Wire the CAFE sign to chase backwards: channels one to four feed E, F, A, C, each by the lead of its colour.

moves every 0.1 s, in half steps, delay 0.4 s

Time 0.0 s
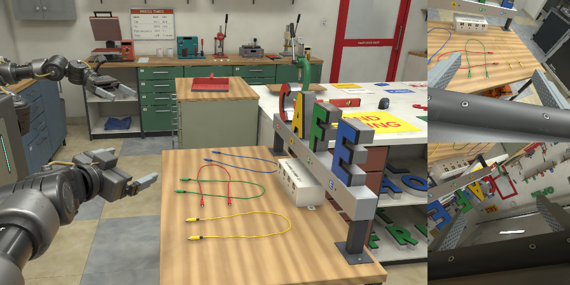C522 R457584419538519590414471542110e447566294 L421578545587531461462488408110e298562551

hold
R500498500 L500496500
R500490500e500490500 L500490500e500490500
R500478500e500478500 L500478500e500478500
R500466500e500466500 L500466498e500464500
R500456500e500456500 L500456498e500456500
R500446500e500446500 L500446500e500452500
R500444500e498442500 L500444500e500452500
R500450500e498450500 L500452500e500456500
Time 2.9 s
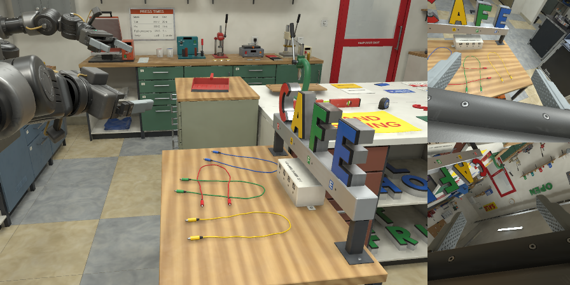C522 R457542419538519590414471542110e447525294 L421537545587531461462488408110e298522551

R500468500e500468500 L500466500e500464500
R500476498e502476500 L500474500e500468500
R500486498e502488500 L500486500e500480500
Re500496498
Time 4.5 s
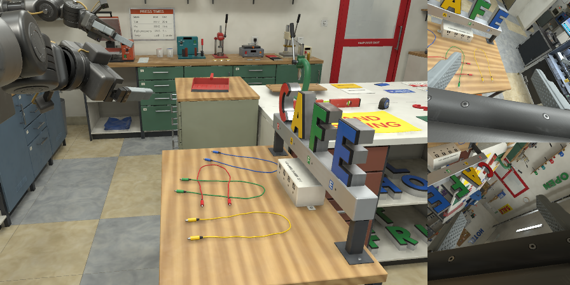C522 R460535415541527587429449548110e445511291 L426530540584534458476454414110e302509554

R528552453516542567500 L544556450437466562500
R528552453516546565500 L544554450442466564500
R528552451516548565500 L544556450446464563500
R528552451516550561500e496480500 L544556452454462563500
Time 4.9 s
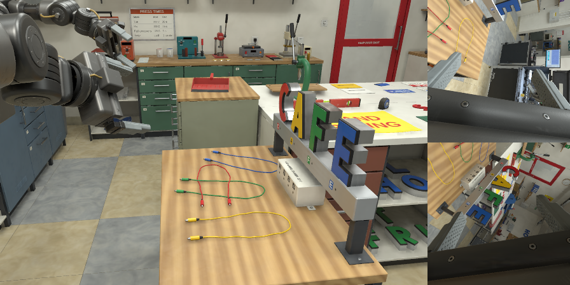C522 R466545406544540580473421554110e442508288 L435541530578543454515416448110e314509561

R528550453517554559500 L544556452457460560500
R526550453517556557500 L544556452463458560500
R526550453519558556500 L542556452467454559500
R526552451519560554500 L544554454473452557500
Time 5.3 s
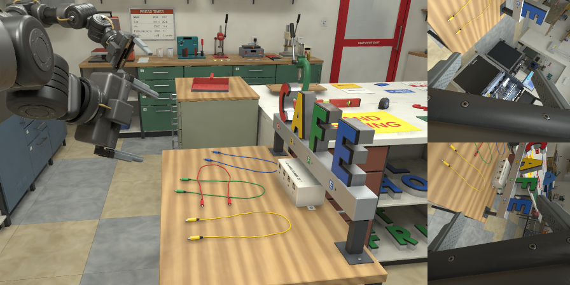C522 R472555397547553570526415546110e440506286 L444552521569555452558419491110e332512568

R528552451519562552500 L544554454477452552500
R525552449517566549500e509488513 L544556454480450548500e624534477
R526550451516568547500e511486515 L544556454484446546500
R526548451516570543500 L544554456490444541500
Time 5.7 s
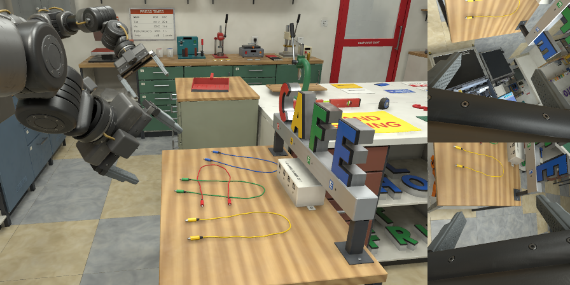C522 R477565388549565559570431519110e440503286 L452563512558567454581450529110e354520572

R526548451518570541500 L544554456491444537500
R524550452518572539500 L544554456495442531500e614514447
R523550450517574537500 L544554456496442526500e607496442
R524548452515576533500 L546552456498442518500e601478439
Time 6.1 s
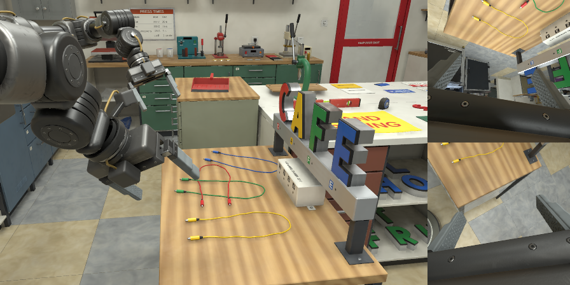C522 R483576379548575545588458476110e441502289 L462574504549579463576482562110e379528569

R524546454513574529500 L545548460499444514500e593476437
R518540460510564523500 L535542469501452508500e577476441
R515528470509550515500 L528530475500462504500e558478454
R508518481505534510500 L517520484500474500500e535484471
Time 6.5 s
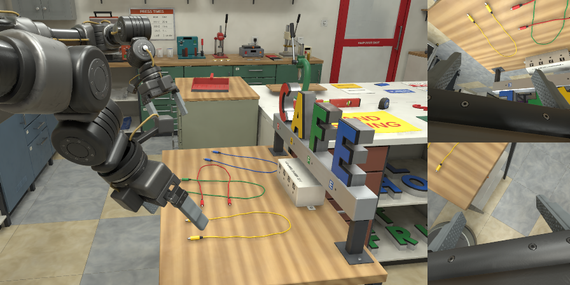C522 R488585369546584530572485432110e444503292 L471585495544587477549498587110e402531560

R503508490502518504500 L509508489500486500500e522486480
R500502496500508502500
L500502500500498500500
hold
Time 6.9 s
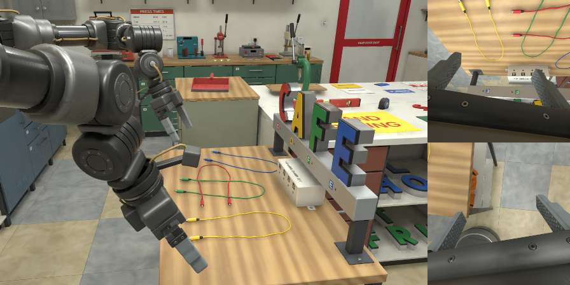C522 R492593362543589518541499409110e447505296 L478593489544589491520500598110e418526549

hold
hold
B500500502
B500500508
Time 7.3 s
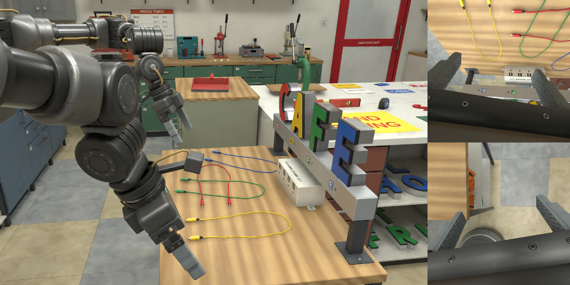C522 R492593361542589516535500406110e448505297 L479593489545589493516500599110e421524547

B500500517
B500500528
R501498506 L499502506 B500500537
B500500545
B500500552
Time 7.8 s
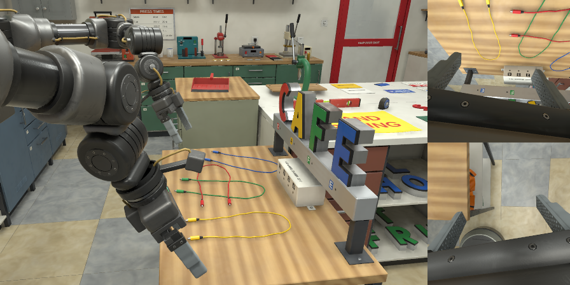C522 R493593363542589516537500407110e449505297 L478593490545589493514500599110e420524547

B500500560
L498498500 B500500566
R498500502 B500500572
R498500502500498500500 B500500576
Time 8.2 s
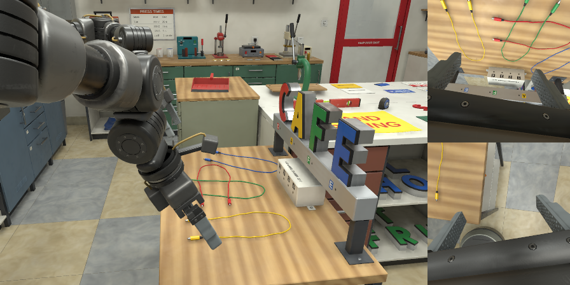C522 R497593380540589521547500412110e460505308 L468593505545589498503500600110e406525554

R498500502 L498500502 B500500581
B500500583
B500500585
B500500585
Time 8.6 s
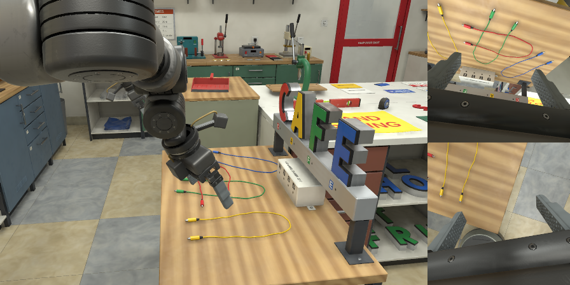C522 R500593410535589528563500422110e477505331 L447593527545589507484500599110e378525563

B500500585
B500500584
B500500581
B500500578
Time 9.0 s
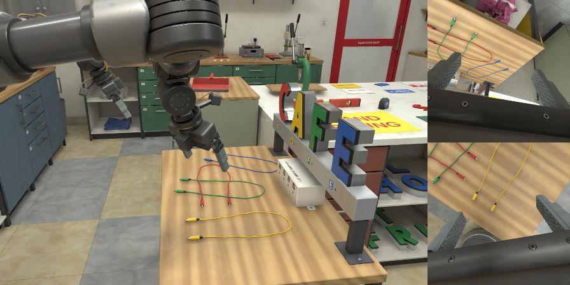C522 R496594448527589536580500441110e492505365 L416593548542589518461500592110e340525566

B500500573
B500500568
B500500562
B500500554
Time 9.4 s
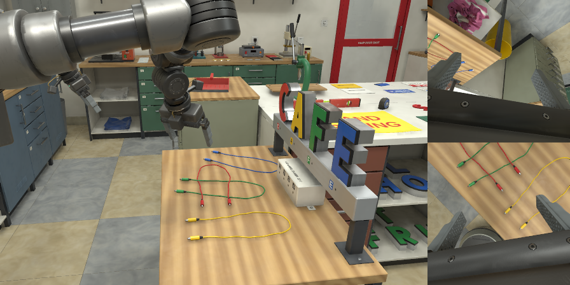C522 R482594483517589541592500462110e499505401 L381593561536589527440500580110e303525560

B500500547
R502500498 L502498498 B500500538
L504498498 B500500530
R504500498 B500500520
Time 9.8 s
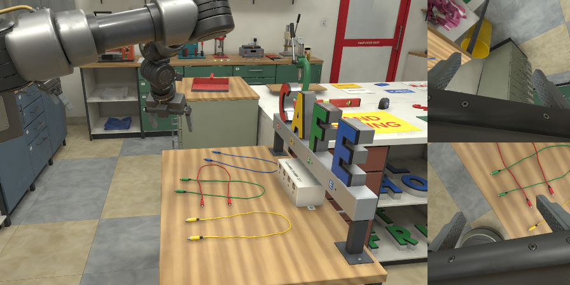C522 R466593508509589544598500480110e497505432 L352593565531589534426500567110e274525549

L504500500 B500500511
R504500498502502500500 L504500500 B502500503
B509500500
B520500499
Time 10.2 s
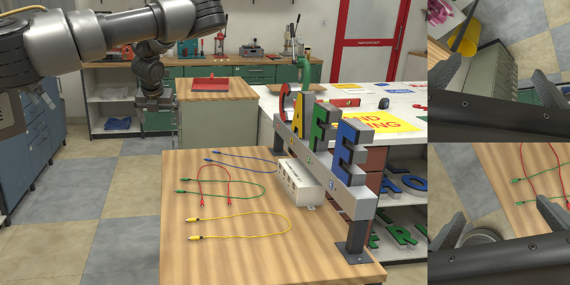C522 R455593520505589545600500490110e494505450 L336593565527589537419500559110e258525540

B531500500
B540500500
B548500500
B555500499
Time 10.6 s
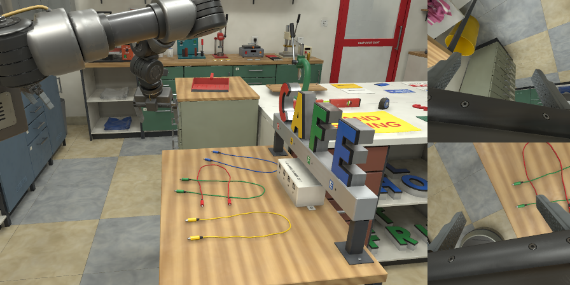C522 R455593522505589546600500491110e494506453 L335593566526589537418500558110e257525539

B562500499
B566500499
B568500500
B568500500
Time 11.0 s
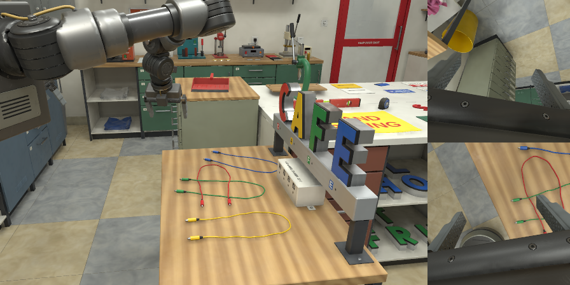C522 R461593539505589546600500491110e499506468 L341593583526589537418500558110e262525554

B567500500
B564500500
B559500500
B554500500
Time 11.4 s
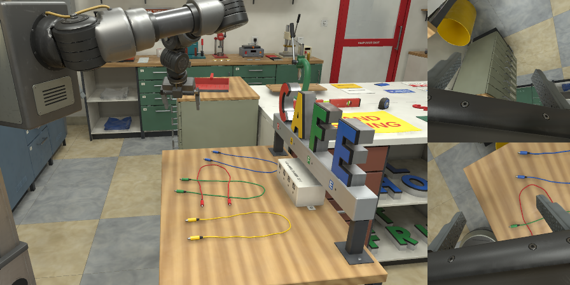C522 R471593565505589546600500491110e509506493 L351593609526589537418500558110e272525579

B546500500
B537500500
R497496494500500500500 B527500500
B517500500
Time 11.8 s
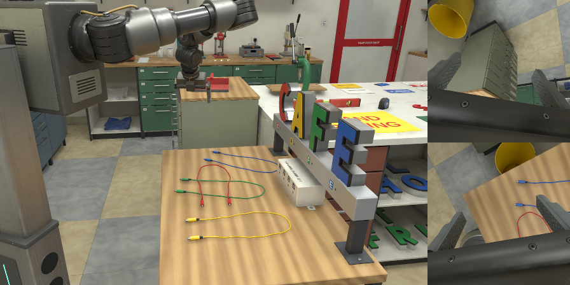C522 R480594590505589545600500490110e518506518 L360594634526589537418500558110e281525604

hold
hold
hold
hold
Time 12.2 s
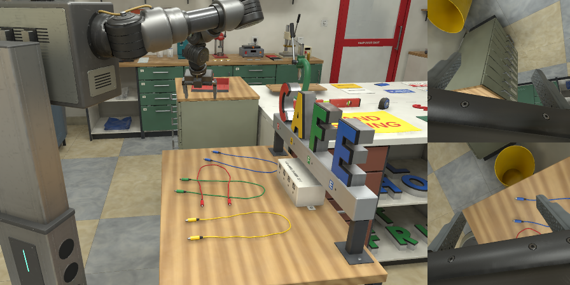C522 R485594604504589545600500491110e523505533 L365594648526589537418500558110e287525620

hold
hold
hold
hold
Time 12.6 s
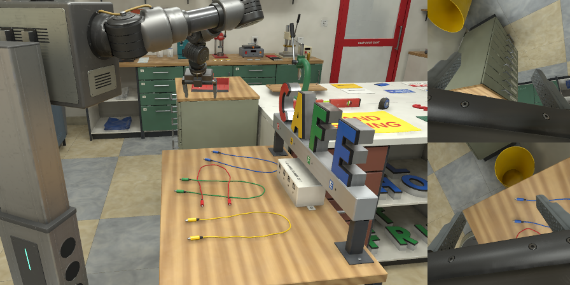C522 R485593603505589545600500491110e524505535 L365593647526589537418500558110e287525621

hold
hold
hold
R505522493500498500460
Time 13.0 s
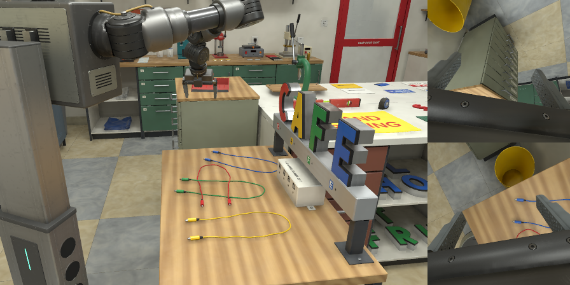C522 R485593604504589545600500490110e524505535 L365594648526589537418500558110e287525621

R513548485500492500460
R518578472498468500460
R521592464494442501460
R520598460492422499460e527558447
